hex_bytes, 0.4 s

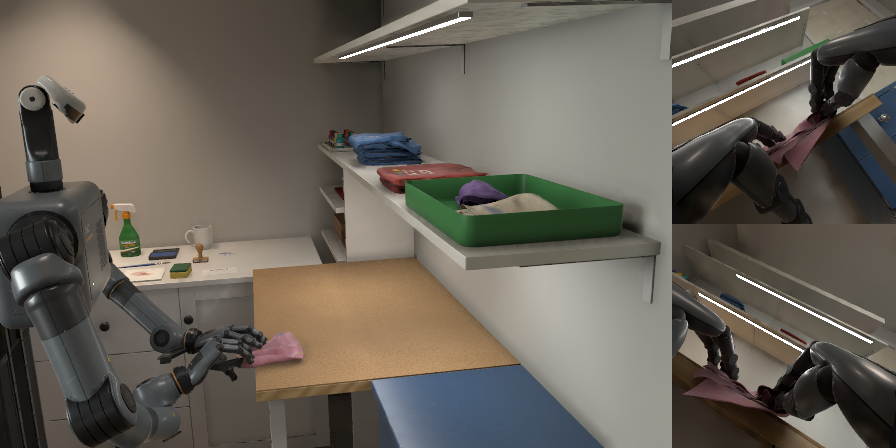R -236 608 1330, 86 31 39, 29 -95 12, 0, tips 14 40 123, 24 49 125, 6 52 127, -13 48 121. L -254 662 1432, 76 62 -19, -63 77 2, 96, tips 17 11 122, 29 -104 124, 6 -106 124, -18 -105 122. Base. Camera 1463, -1 22 98, 100 4 0

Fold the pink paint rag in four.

800800800800800800FFF8008008008008008008008008008008008007F67F77CB8227E88200927FF7C58067F48677FB8007D27F5802829800800800800
